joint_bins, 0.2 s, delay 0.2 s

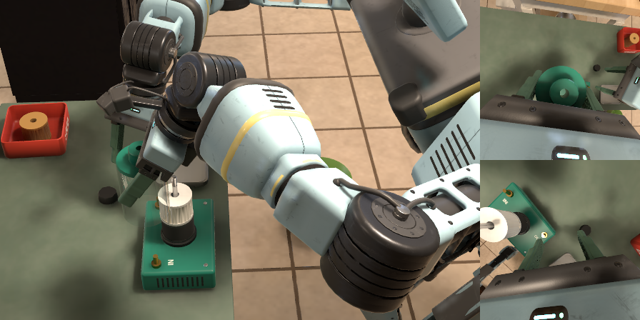R joints 119 19 -82 86 -96 81 6, 583 -20 931, 18 22 -96, 87 -49 5, 66. L joints -33 138 82 108 -95 74 56, 574 160 1062, 53 -11 -84, -21 -98 0, 68. Torso joints 362. Base. Camera 505 934 1786, -8 -74 -67, -99 11 0

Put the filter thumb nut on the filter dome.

126 115 122 90 131 136 80 139 126 138 129 135 125 124 136 145 128 128 128 128
